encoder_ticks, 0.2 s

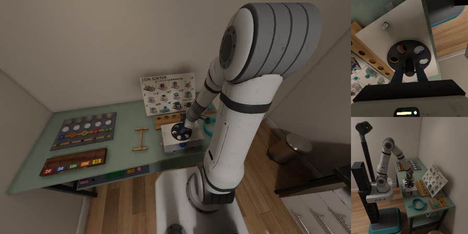R joints 6 11 143 42 30 -117, 390 41 153, 9 33 -94, -96 28 0, 31. Torso joints 522. Base. Camera -1 139 748, 63 -9 -77, -14 -99 0
2115,2172,3672,2530,2387,712,31,522,0,0,2048

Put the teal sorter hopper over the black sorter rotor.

2114,2166,3671,2521,2391,722,38,522,0,0,2048
